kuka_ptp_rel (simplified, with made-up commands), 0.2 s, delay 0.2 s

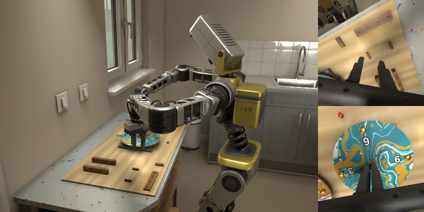R joints 95 -1 -109 69 -78 74 56, 469 54 98, 0 0 -100, -20 98 0, 5. L joints 108 81 -111 128 90 -85 20, 324 319 142, 0 0 -100, 45 89 0, 33. Torso joints 428. Base. Camera -228 1180 651, 45 -84 -30, -88 -47 1

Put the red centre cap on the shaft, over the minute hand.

R: PTP_REL {A1 1.57, A2 5.19, A3 -2.12, A4 12.70, A5 -2.96, A6 -3.10, A7 6.92}
R: GRIP(21.5)
L: PTP_REL {A1 0.01, A2 0.01, A3 0.00, A4 -0.03, A5 0.02, A6 -0.01, A7 -0.05}
